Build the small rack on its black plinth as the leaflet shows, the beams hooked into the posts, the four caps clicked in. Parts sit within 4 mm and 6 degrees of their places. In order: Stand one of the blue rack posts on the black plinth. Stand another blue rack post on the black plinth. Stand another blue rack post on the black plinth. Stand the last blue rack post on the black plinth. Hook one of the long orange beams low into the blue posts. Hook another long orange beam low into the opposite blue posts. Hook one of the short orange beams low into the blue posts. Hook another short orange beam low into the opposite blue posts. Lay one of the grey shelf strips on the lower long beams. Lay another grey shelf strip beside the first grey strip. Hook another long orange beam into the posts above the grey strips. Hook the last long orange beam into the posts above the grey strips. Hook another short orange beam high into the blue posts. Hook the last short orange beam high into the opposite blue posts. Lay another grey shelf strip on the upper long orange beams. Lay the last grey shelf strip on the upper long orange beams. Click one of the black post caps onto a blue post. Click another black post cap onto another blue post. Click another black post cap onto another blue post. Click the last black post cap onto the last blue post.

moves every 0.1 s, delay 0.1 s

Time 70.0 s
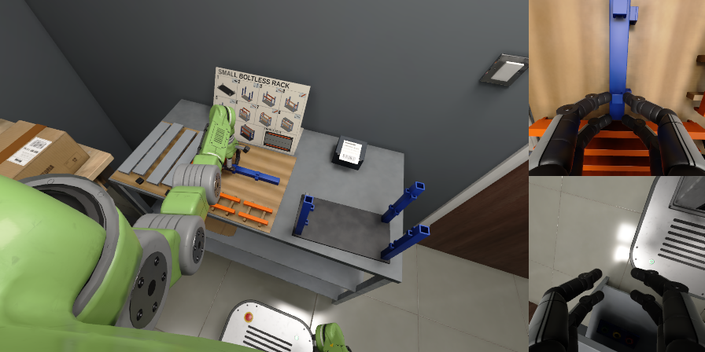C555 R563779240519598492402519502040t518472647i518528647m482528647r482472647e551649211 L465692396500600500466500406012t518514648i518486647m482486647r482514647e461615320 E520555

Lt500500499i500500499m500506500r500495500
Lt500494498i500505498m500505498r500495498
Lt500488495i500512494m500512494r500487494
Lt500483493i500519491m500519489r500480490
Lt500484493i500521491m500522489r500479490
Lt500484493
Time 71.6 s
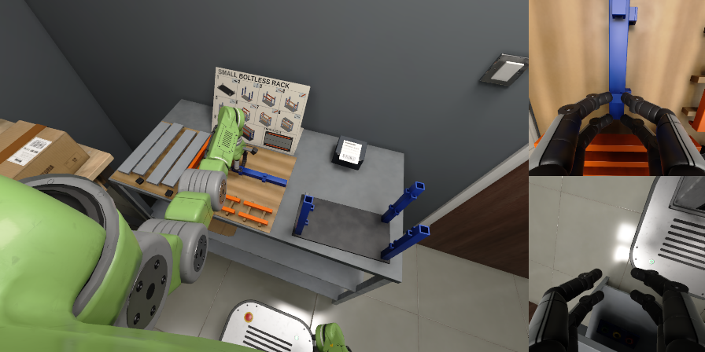C555 R563779240519598492402519502040t518472647i518528647m482528647r482472647e551649210 L473692392500600500466500406010t518512647i518486647m482487647r482513647e465617316 E520555

L503500498t500491495i500514493m500515492r500486493
Lt500501498i500502497m500502497r500499497
Lt500508500i500493500m500493499r500507500
Lt500509500i500491500m500491500r500509500
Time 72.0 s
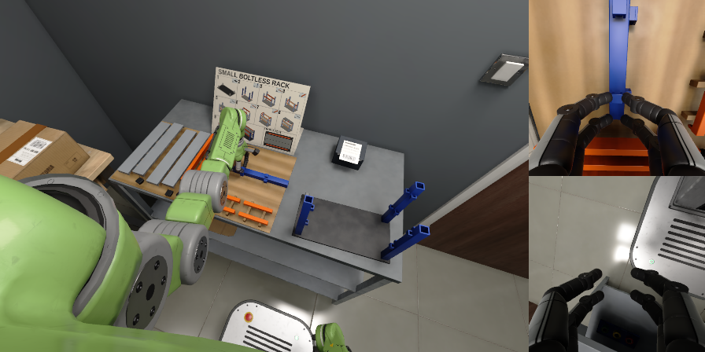C555 R563779240519598492402519502040t518472647i518528647m482528647r482472647e551649210 L474692392500600500466500406013t518515646i518486645m482487646r482514646e465617316 E520555

Lt500509501i500491501m500490501r500509501
Lt500504500i500496500m500495500r500505500
Lt500501500i500499500m500499500r500501500
Lt500499500
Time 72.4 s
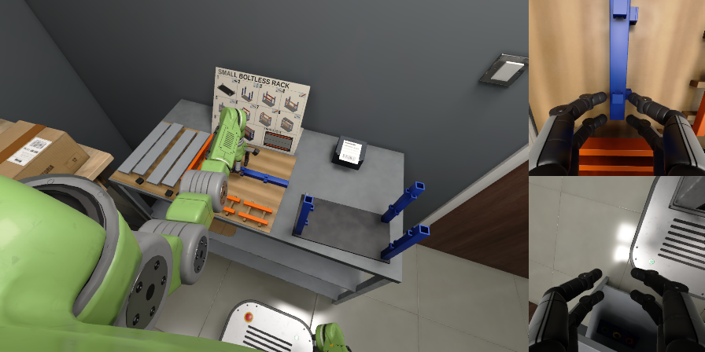C555 R563779240519598492402519502040t518472647i518528647m482528647r482472647e551649210 L474692392500600500466500406028t518522647i518478646m482478646r482522646e465617316 E520555

Lt500499500
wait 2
L500494499
L500487499
L500480499501500501500
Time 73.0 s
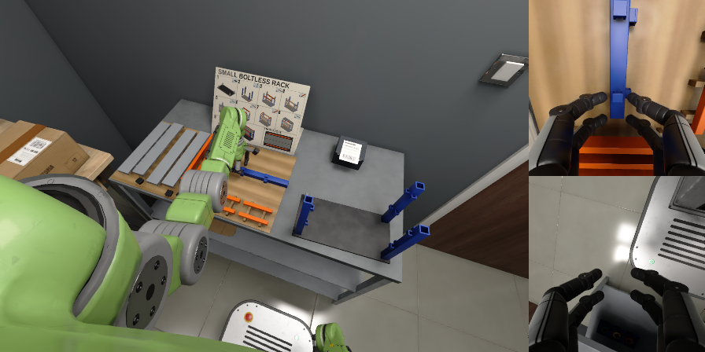C555 R563779240519598492402519502040t518472647i518528647m482528647r482472647e551649210 L474690392500600500466500406028t518522647i518478646m482479646r482522646e465617316 E520555

L500475498501500504500t500503500i500497500m500496500r500503500
L500476498503500510500t500504500i500496500r500504500
L499481499505500515500m500496500r500504500
L498491500505500515500
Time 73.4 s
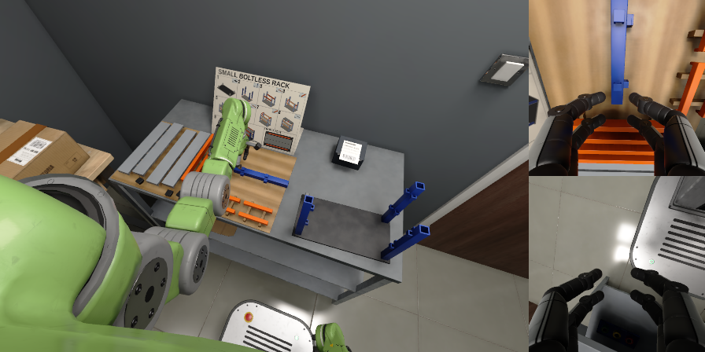C555 R563779240519598492402519502040t518472647i518528647m482528647r482472647e551649210 L473680392487599505466500406034t518525647i518475646m482475646r482525647e468616313 E520555

L497500501504499512500
L497506500502500507500
L497508500
hold
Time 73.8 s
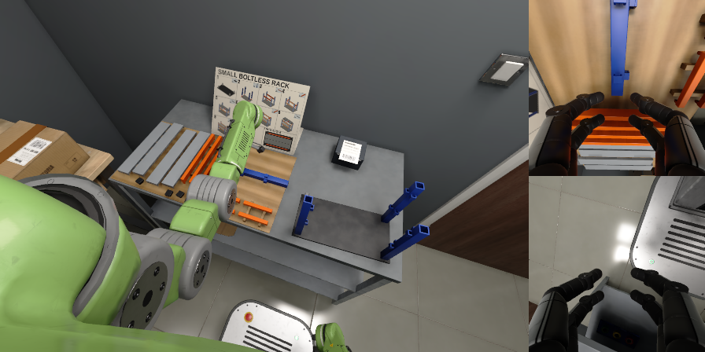C555 R563779240519598492402519502040t518472647i518528647m482528647r482472647e551649210 L472682393475597509466500406035t518526647i518474646m482474646r482526647e470617312 E520555

hold
L500499499
hold
hold
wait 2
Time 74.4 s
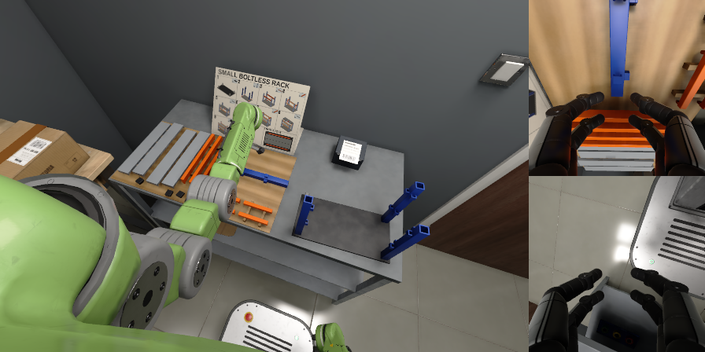C555 R563779240519598492402519502040t518472647i518528647m482528647r482472647e551649210 L471683393476597509466500406035t518526647i518474646m482474646r482526647e470618312 E520555

hold
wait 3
L498506499
L496513500500499500500e499500503
L494516501e498499504
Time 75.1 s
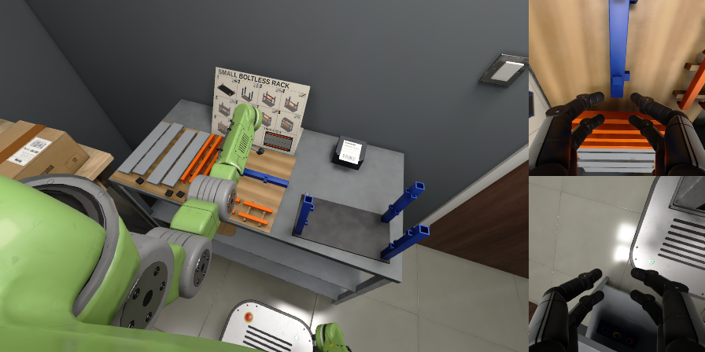C555 R563779240519598492402519502040t518472647i518528647m482528647r482472647e551649211 L471686393475597508466500406036t518526647i518474646m482474646r482526647e470618313 E520555

L494517501
L495517500
L496515500
L496512500
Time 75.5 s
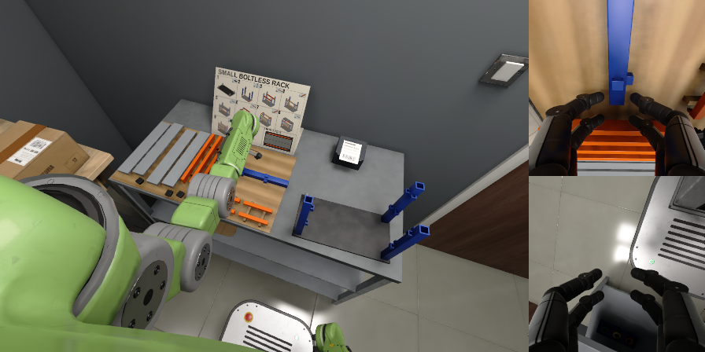C555 R563779240519598492402519502040t518472647i518528647m482528647r482472647e551649211 L468693394475597508467499406036t518526647i518474646m482474646r482526647e469619314 E520555

L497508500
L499504499
L500501499
hold
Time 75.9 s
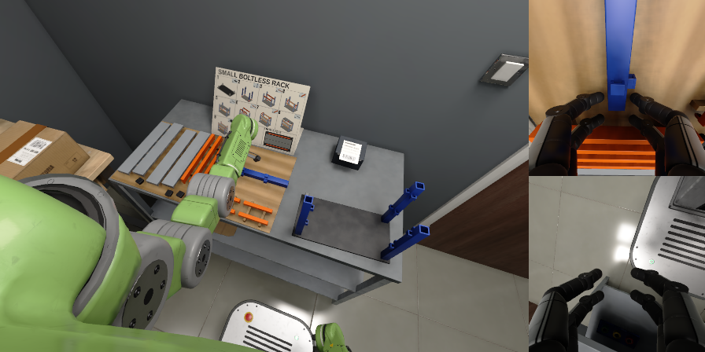C555 R563779240519598492402519502040t518472647i518528647m482528647r482472647e551649211 L468696394476597508467500406036t518526647i518474646m482474646r482526647e469619315 E520555

hold
Lt500495500i500504500m500505500r500495500
hold
Lt500495500i500504500r500495500
Lt500495500i500504500m500505500r500495500
Lt500495500i500504500m500505500r500495500
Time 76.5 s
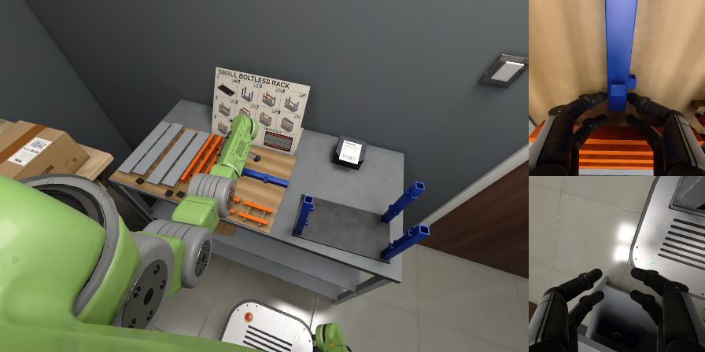C555 R563779240519598492402519502040t518472647i518528647m482528647r482472647e551649211 L468696394476597508467500406027t518521646i518478646m482479646r482521647e469619315 E520555

Lt500495500i500504500r500495500
Lt500501500i500504500m500505500r500495500
Li500499500m500505500r500495500
Lm500505500r500495500
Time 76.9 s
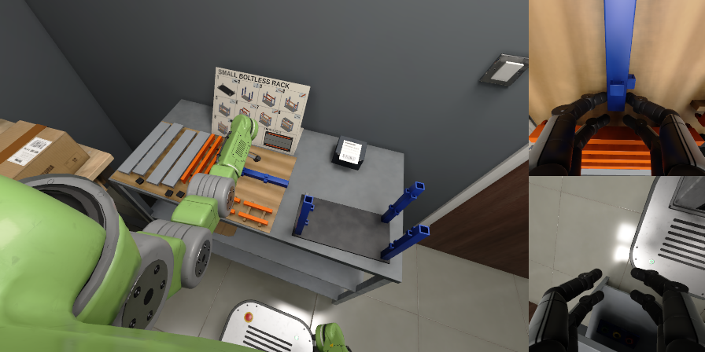C555 R563779240519598492402519502040t518472647i518528647m482528647r482472647e551649211 L468696394476597508467500406022t518518647i518480647m482484647r482516647e469619315 E520555

Lm500505500r500495500
Lm500505500r500495500
Lm500505500r500495500
Lm500505500r500495500
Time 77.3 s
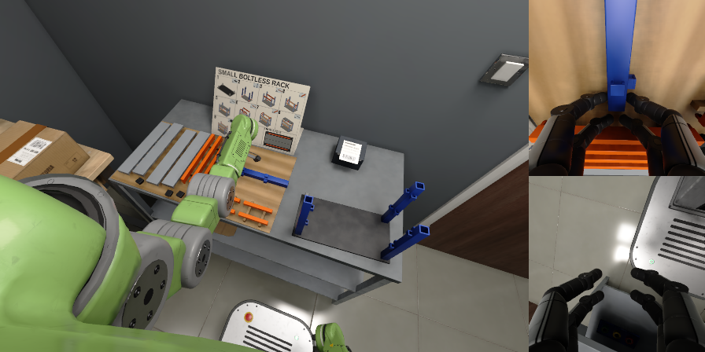C555 R563779240519598492402519502040t518472647i518528647m482528647r482472647e551649211 L468696394476597508467500406024t518519647i518479646m482490647r482510647e469619314 E520555

Lm500505500r500495500
Lt500495498i500507498m500506497r500494497
Lt500485494i500521492m500519489r500481489
Lt500498500i500504500m500503499r500497499
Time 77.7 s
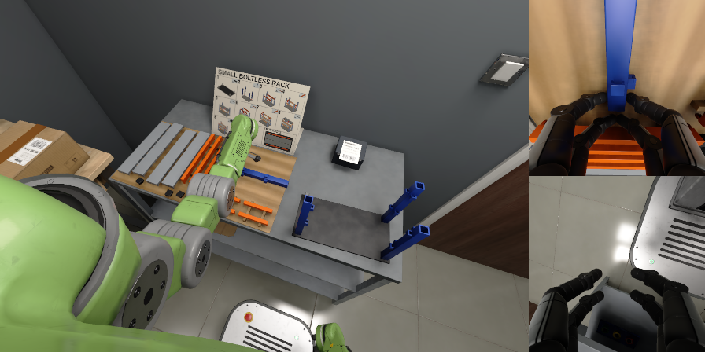C555 R563779240519598492402519502040t518472647i518528647m482528647r482472647e551649211 L468696394475597508467500406021t518518646i518481646m482494646r482506646e469619315 E520555

Lt500493498i500510497m500512495r500488495
Lt500484493i500522490m500524487r500476487
Lt500476488i500533482m500534477r500466477
L500496499500500499500m500533478
L500488499t500477489m500533478
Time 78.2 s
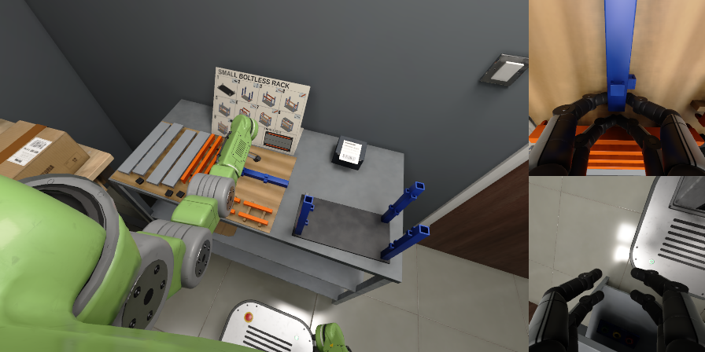C555 R563779240519598492402519502040t518472647i518528647m482528647r482472647e551649210 L468695394476597508466500406018t518516646i518482645m482495646r482505646e469619314 E520555

L500481499500500498500
L501476499499500497500
L503472497498500496500
L507466497498500495500
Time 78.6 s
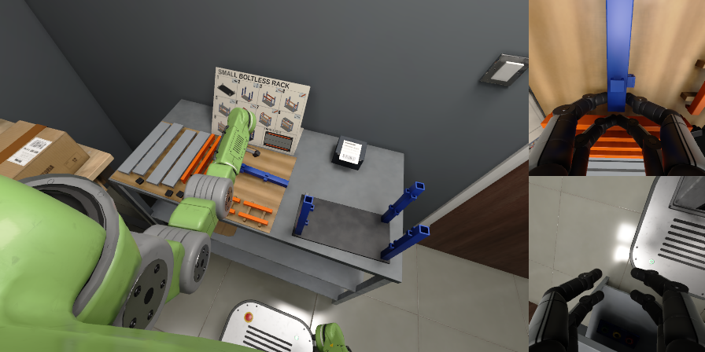C555 R563779240519598492402519502040t518472647i518528647m482528647r482472647e551649210 L469686394480598507466500406017t518516645i518482645m482495646r482505646e468617313 E520555

L509464496498500495500
L510463495498500495500
L511463495497500495500
L511463495497499494500
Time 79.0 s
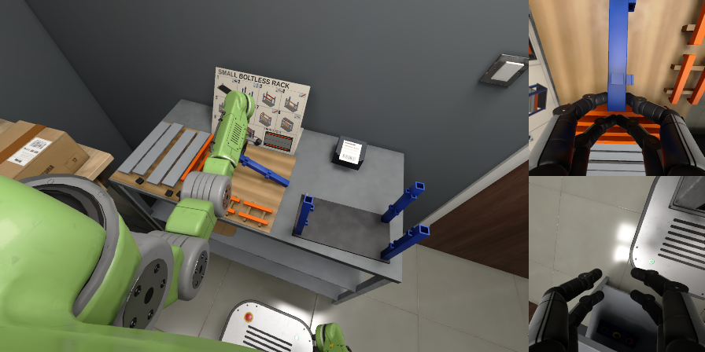C555 R563779240519598492402519502040t518472647i518528647m482528647r482472647e551649211 L473671392487599505466500406016t518515645i518483645m482495646r482505646e468613313 E520555

L512463495497499494500e500481504
Re500500500 L513464495497500494500e501479504
L514465495497500494500e501480504
L514466494497500493500e501481504
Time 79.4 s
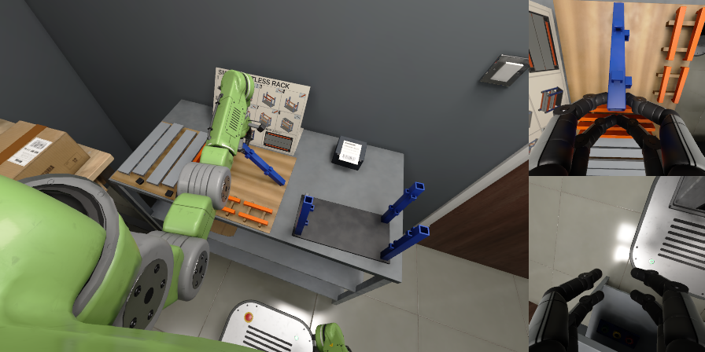C555 R563779240519598492402519502040t518472647i518528647m482528647r482472647e551649211 L479656390496600501467500406015t518515645i518484645m482495646r482505646e468605314 E520555

Re500500499 L515465494497500493500e501479504
L513465494498500494500e501480504
L512464494498500496500e502479503
Re500500500 L510463495e503475504
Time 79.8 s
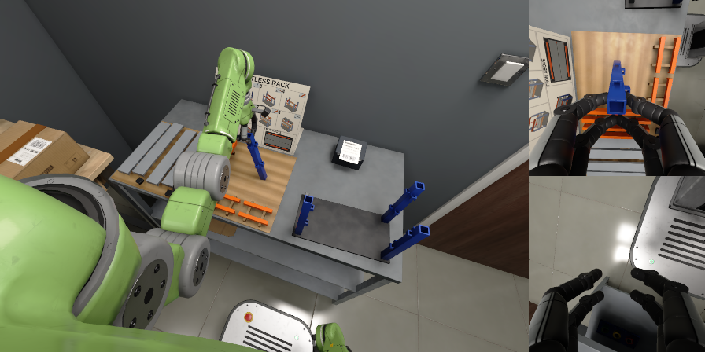C555 R563779240519598492402519502040t518472647i518528647m482528647r482472647e551649211 L485641388505600499467500406013t518514645i518485645m482495646r482505646e469597315 E520555

L512467495499500499500e505477502
L518473493e508482500
L527480490500499501500i500529485e513487498
Re500502498 L535488486500499502500e518491495
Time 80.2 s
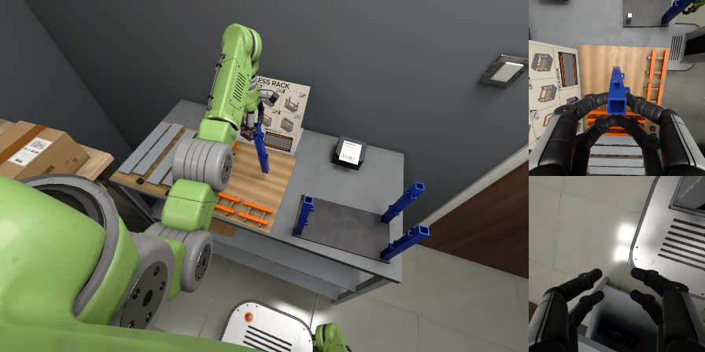C555 R563780239519598492402519502040t518472647i518528647m482528647r482472647e551649211 L493630385505600498467500406013t518514645i518485645m482495646r482505646e473590314 E520555

L540492482500499503500
L543493480500499503500
L543493478500499502500
L542494476500499502500
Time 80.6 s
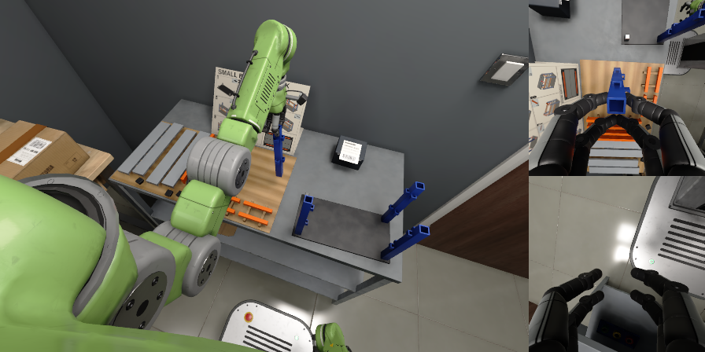C555 R563779240519598492402519502040t518472647i518528647m482528647r482472647e551649210 L511626377500600499469499405015t518515646i518484645m482495646r482505646e481587311 E520555

L541493475501499502500
L539493474501499502500
L535494475501499502500
L529494477501499501500i500532483
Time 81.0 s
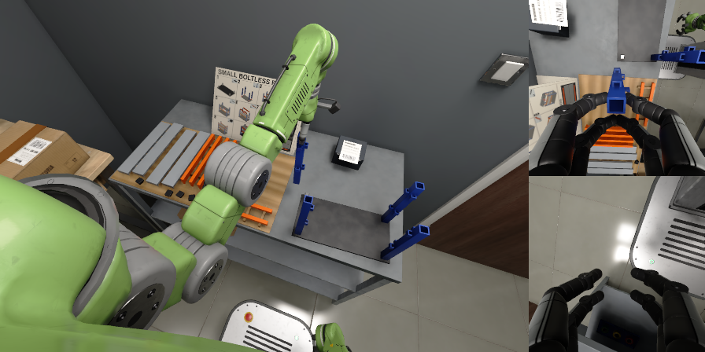C555 R563779240519598492402519502040t518472647i518528647m482528647r482472647e551649210 L528624367496600500470499405017t518516646i518482646m482495646r482505646e490586306 E520555

L522495481
L516497485500500500500
L511500489500500501500
L507503493
